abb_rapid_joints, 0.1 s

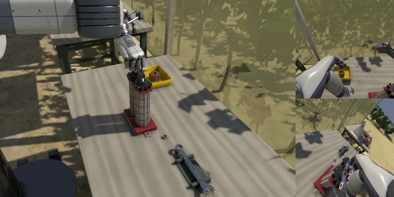R joints 92 26 -107 98 70 -105 148, 539 -167 220, 1 0 -100, 25 -97 0, 7, tips 17 31 106, 18 61 109, 6 45 63, -10 43 56, -22 42 51. L joints 54 35 -57 115 32 -75 93, 575 40 292, 15 -55 -82, -96 -26 0, 69, tips 15 -5 124, 24 -89 126, 6 -89 125, -10 -40 66, -21 -39 59. Torso joints 760. Base. Camera 274 -877 677, 32 73 -61, 92 -40 1
T_ROB_R: MoveAbsJ [92.2,25.9,-107.5,98.4,69.8,-104.9,148.2], vmax, fine, tool0;
T_ROB_R: g_MoveTo 6.7;
T_ROB_R: Set_thumb [16.8,31.3,106.3];
T_ROB_R: Set_index [18.0,61.5,108.6];
T_ROB_R: Set_middle [6.5,44.7,62.8];
T_ROB_R: Set_ring [-9.9,43.0,55.8];
T_ROB_R: Set_little [-21.7,41.6,50.7];
T_ROB_L: MoveAbsJ [53.6,34.6,-56.8,115.3,32.3,-74.7,93.1], vmax, fine, tool0;
T_ROB_L: g_MoveTo 68.5;
T_ROB_L: Set_thumb [14.9,-5.1,124.4];
T_ROB_L: Set_index [24.0,-88.5,125.6];
T_ROB_L: Set_middle [5.8,-88.7,125.0];
T_ROB_L: Set_ring [-9.7,-39.9,65.5];
T_ROB_L: Set_little [-21.4,-38.8,59.3];
Set_torso [760.2];
Set_base [0.0,0.0,0.0];

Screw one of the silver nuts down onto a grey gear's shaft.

T_ROB_R: MoveAbsJ [94.3,27.5,-110.8,102.3,66.9,-99.8,142.1], vmax, fine, tool0;
T_ROB_R: g_MoveTo 14.8;
T_ROB_R: Set_thumb [16.8,25.3,106.3];
T_ROB_R: Set_index [17.0,68.5,107.6];
T_ROB_R: Set_middle [6.5,43.7,66.8];
T_ROB_R: Set_ring [-9.9,42.0,59.8];
T_ROB_R: Set_little [-21.7,40.6,53.7];
T_ROB_L: MoveAbsJ [53.2,34.6,-57.0,115.3,31.8,-74.3,93.2], vmax, fine, tool0;
T_ROB_L: g_MoveTo 68.4;
T_ROB_L: Set_thumb [14.8,-5.4,124.4];
T_ROB_L: Set_index [24.0,-89.0,125.5];
T_ROB_L: Set_middle [5.7,-89.2,125.0];
T_ROB_L: Set_ring [-9.8,-39.9,65.7];
T_ROB_L: Set_little [-20.9,-38.9,58.5];
Set_torso [764.3];
